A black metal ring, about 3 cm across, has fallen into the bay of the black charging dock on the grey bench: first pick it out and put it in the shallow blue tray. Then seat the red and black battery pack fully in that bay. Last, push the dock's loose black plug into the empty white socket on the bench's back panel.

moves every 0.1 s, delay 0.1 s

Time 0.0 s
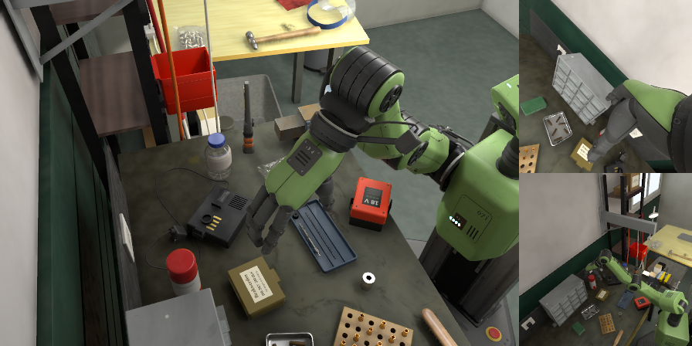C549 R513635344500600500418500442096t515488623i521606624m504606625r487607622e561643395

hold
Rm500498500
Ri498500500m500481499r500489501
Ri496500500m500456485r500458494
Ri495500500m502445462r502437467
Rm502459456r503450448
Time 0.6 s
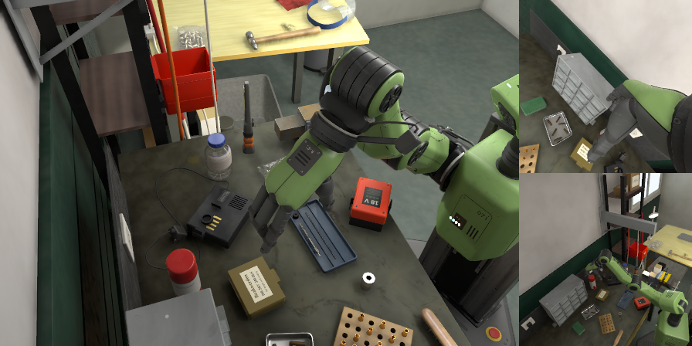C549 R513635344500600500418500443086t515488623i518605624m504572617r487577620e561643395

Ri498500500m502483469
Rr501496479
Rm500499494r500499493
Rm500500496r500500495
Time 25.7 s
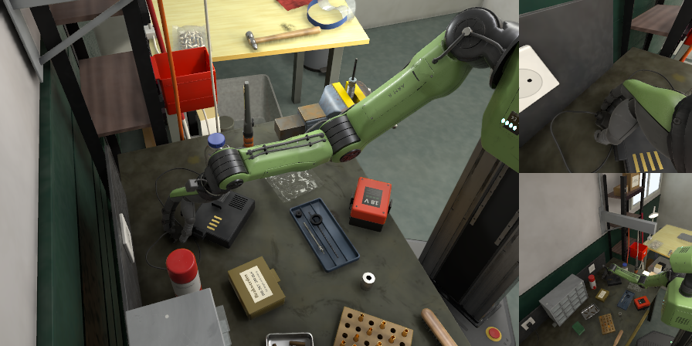C549 R452719398474581448436526572043t515518624i523576625m506576626r490540566e547685437

hold
Rt500504500i500496500m500495500
hold
Rt500504500i500495500m500494500
Rt500504500i500496500m500494500
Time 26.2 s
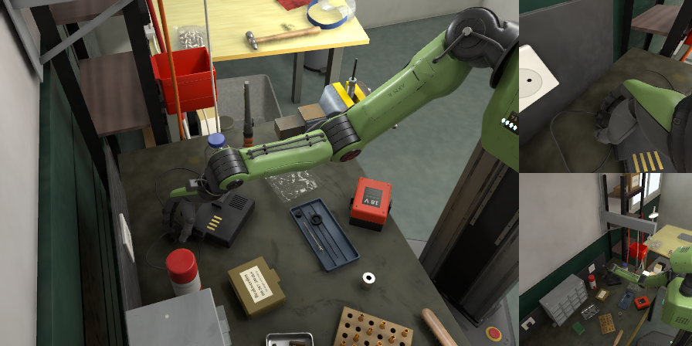C549 R452720398474581448436526572037t515521624i523573625m506572626r490540566e548685437

Ri500496500m500494500
Rt499500500i500496500m500499499
Rt500499500i500495500m500500499
Rt500501500i501500500m500498499
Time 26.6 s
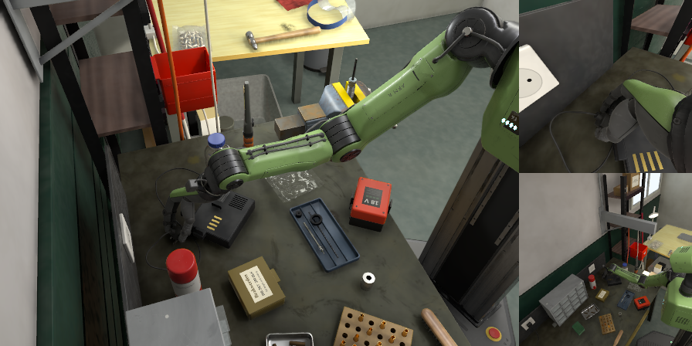C549 R452720398474581448436526572031t515522624i523568625m506568626r490540566e548685437

Rt501510498i500498499m500494499r500500499
Rt502518496i499495498m500491498r500500497
Rt502521495i498491498m499490497
Rt501516496i499492498m499491497r500500497
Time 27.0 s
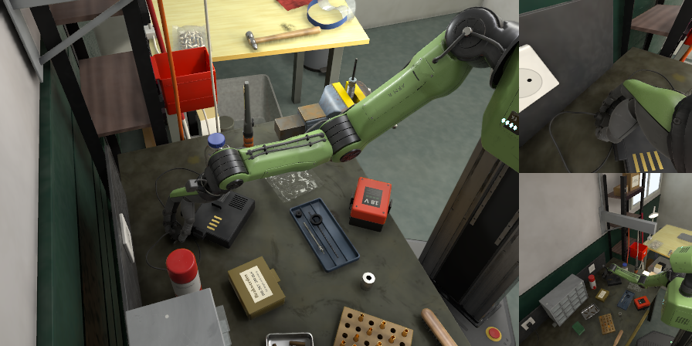C549 R452720398474581448436526572028t515524624i524567625m507567625r490540565e548685437

Rt501512497i499494498m500492497r500500497
Rr500500497
Rr500500497
Rr500500497
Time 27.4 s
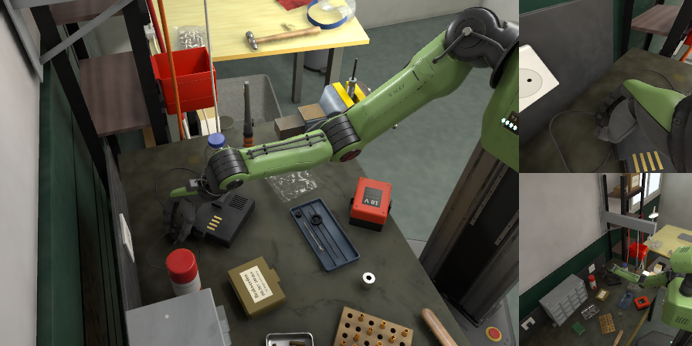C549 R452720398474581448436526572028t516524624i523567625m507567625r490540561e548685437

R500496500e501497500
R500489500t500513497i500495499r500501497e500489500
R500480499e500482500
R500474499e500479500
